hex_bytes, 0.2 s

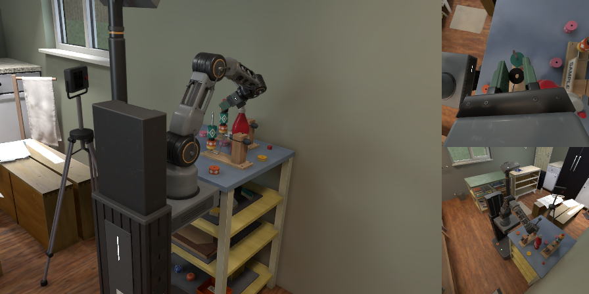R 36 364 1548, -74 62 28, 36 1 93, 28. Base. Camera 1527, 2 35 94, 100 -6 0

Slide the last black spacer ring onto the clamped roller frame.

9097F68B18677F47B7CB4800800800
